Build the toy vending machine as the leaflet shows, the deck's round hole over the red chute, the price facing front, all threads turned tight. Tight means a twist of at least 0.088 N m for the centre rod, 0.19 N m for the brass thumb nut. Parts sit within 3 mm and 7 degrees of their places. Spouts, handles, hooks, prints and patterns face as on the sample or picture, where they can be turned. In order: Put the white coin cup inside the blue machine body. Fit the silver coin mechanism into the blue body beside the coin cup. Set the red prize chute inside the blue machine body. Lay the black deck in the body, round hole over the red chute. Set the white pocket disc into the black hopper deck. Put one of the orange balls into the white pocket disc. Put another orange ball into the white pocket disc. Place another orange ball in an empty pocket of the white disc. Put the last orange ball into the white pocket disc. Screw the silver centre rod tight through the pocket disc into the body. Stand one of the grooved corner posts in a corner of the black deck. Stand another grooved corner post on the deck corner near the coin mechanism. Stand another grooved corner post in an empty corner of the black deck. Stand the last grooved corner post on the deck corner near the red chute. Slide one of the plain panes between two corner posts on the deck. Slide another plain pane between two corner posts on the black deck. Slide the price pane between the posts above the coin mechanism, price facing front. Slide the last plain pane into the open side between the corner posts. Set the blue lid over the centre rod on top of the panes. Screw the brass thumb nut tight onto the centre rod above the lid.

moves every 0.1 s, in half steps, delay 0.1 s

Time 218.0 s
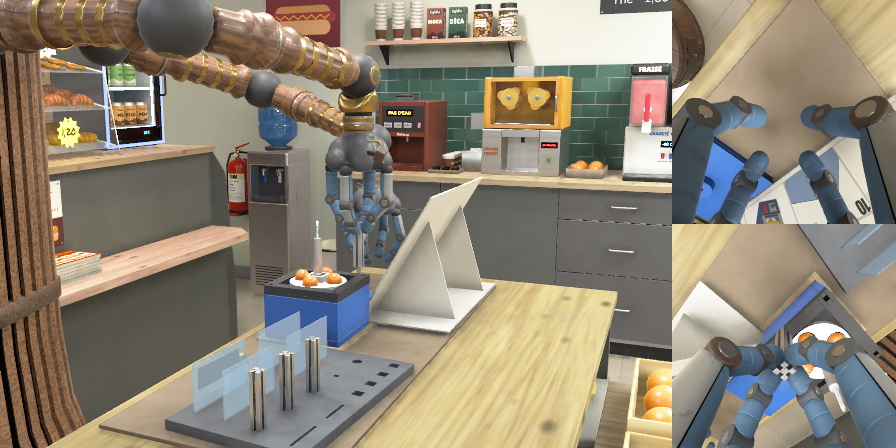C511 R513567602500600500410500543010t500485677i516499677m500515678r486500677e444478525 L524605696500600500541500591054t500536679i537500679m500463679r464500679e450502762

R509496564e527508557
R505500540501498499500
R500506520
R499504504
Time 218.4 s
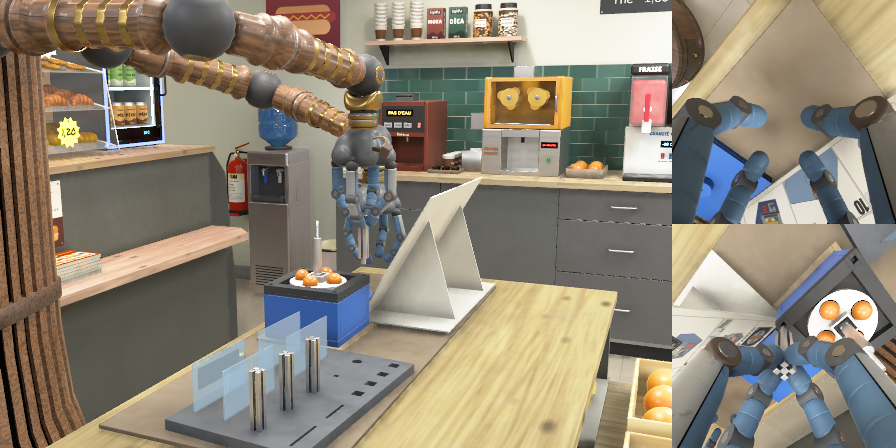C511 R515568613500600500409500541010t500485677i516499677m500515678r486500677e448479533 L524605696500600500541501591054t500536679i537500679m500463679r464500679e450502762

hold
hold
hold
hold
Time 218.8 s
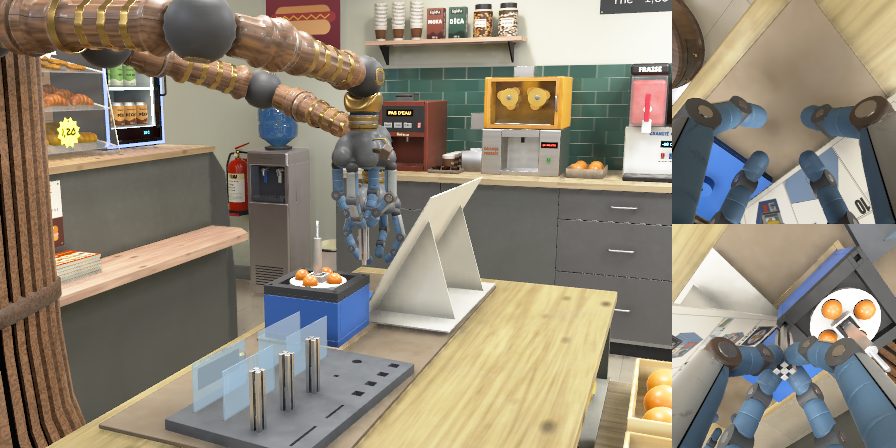C511 R515568613500600500409500541010t500485677i516499677m500515678r486500677e448479533 L524605696500600500541500591054t500536679i537500679m500463679r464500679e450502762

hold
hold
R494498497
hold
hold
